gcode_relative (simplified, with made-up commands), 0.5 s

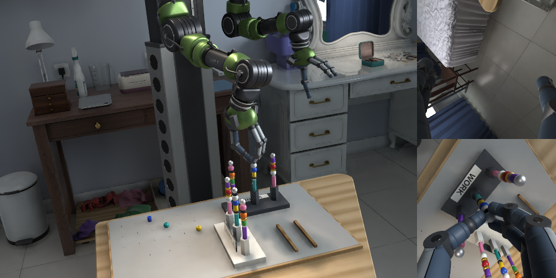R 602 -244 171, 21 9 -97, 88 41 23, 1, tips 0 -9 145, 12 10 146, -12 9 147. L 438 224 246, 66 0 -76, -75 6 -65, 126, tips 0 75 145, 12 -74 147, -12 -74 147. Base. Camera 1452 -957 670, -77 52 -37, 59 81 -9

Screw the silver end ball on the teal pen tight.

T1 G91 G1 X1.8 Y3.8 Z-0.1 A0.5 B-0.1 C-58.6 S0.0
